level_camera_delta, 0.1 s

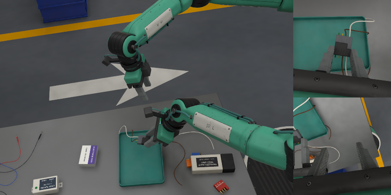R -64 876 787, 26 97 -4, 15 0 99, 56. L -59 964 648, -57 81 9, 16 0 99, 32. Camera 1843, -5 76 65, 100 7 0

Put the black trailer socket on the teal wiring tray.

R508495508500500500500 L495531482500500501490
